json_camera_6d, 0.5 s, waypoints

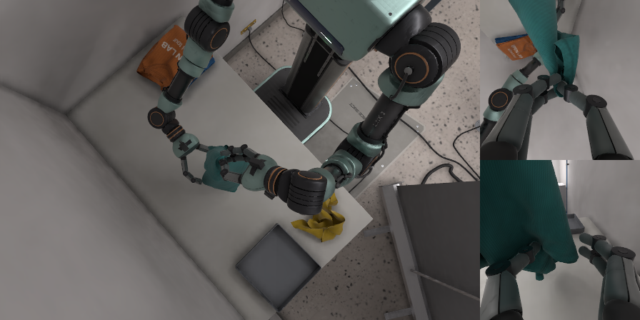R -109 42 1121, 61 78 16, -78 62 -6, 60, tips 0 -39 146, 12 37 146, -12 38 146. L -37 -1 811, -71 -27 65, -62 67 -41, 0, tips 0 3 145, 12 -6 148, -12 -7 145. Base. Camera 1322, 0 -10 -99
{"right": {"position": [-0.109, 0.042, 1.121], "rotation": [0.149, 0.088, -0.985, -0.781, 0.621, -0.063], "gripper": 0.060, "thumb": [0.000, -0.039, 0.146], "index": [0.012, 0.037, 0.146], "middle": [-0.012, 0.038, 0.146]}, "left": {"position": [-0.037, -0.001, 0.811], "rotation": [0.322, 0.694, 0.644, -0.624, 0.667, -0.406], "gripper": 0.000, "thumb": [0.000, 0.003, 0.145], "index": [0.012, -0.006, 0.148], "middle": [-0.012, -0.007, 0.145]}, "base": [0.000, 0.000, 0.000]}

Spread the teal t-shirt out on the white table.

{"right": {"position": [-0.110, 0.042, 1.117], "rotation": [0.149, 0.086, -0.985, -0.781, 0.621, -0.064], "gripper": 0.060, "thumb": [0.000, -0.039, 0.146], "index": [0.012, 0.038, 0.146], "middle": [-0.012, 0.038, 0.147]}, "left": {"position": [-0.042, -0.013, 0.814], "rotation": [0.322, 0.694, 0.644, -0.624, 0.667, -0.407], "gripper": 0.000, "thumb": [0.000, -0.024, 0.126], "index": [0.012, 0.020, 0.133], "middle": [-0.012, 0.012, 0.135]}, "base": [0.000, 0.000, 0.000]}
